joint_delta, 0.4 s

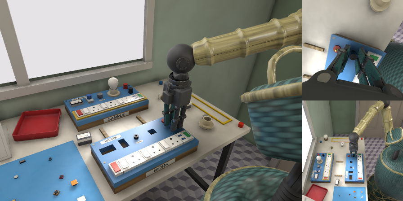R joints 160 21 61 120 -29 -71 141, 436 50 73, -1 0 -100, -95 -31 1, 26. Torso joints 224. Camera -81 334 509, 80 -30 -52, -32 -94 5

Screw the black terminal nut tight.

R504504506489506484503502
